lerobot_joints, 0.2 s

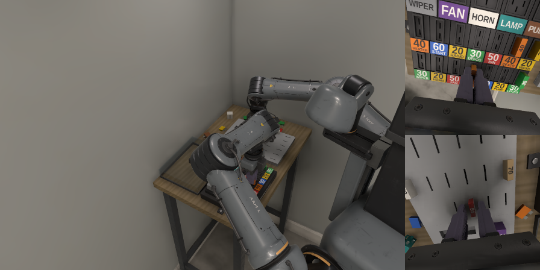R joints 109 18 -128 55 -74 33 108, 644 -257 48, 0 0 -100, -31 95 0, 22. L joints 120 -1 -114 90 -66 30 18, 461 -44 77, 0 0 -100, 31 -95 0, 8. Torso joints 380. Base. Camera -74 531 948, 63 -44 -64, -61 -79 -7
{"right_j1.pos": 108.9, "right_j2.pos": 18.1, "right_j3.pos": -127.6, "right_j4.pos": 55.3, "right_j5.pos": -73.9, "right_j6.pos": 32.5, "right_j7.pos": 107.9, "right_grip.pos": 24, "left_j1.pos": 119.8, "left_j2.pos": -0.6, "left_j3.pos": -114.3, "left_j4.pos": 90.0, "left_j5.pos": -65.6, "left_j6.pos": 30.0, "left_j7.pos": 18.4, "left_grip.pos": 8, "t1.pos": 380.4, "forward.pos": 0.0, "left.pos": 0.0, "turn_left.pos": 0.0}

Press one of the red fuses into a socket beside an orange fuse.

{"right_j1.pos": 108.2, "right_j2.pos": 18.2, "right_j3.pos": -127.3, "right_j4.pos": 55.3, "right_j5.pos": -73.3, "right_j6.pos": 31.9, "right_j7.pos": 108.2, "right_grip.pos": 24, "left_j1.pos": 119.2, "left_j2.pos": -0.7, "left_j3.pos": -114.5, "left_j4.pos": 90.1, "left_j5.pos": -65.3, "left_j6.pos": 29.3, "left_j7.pos": 18.7, "left_grip.pos": 0, "t1.pos": 380.3, "forward.pos": 0.0, "left.pos": -0.1, "turn_left.pos": 0.0}
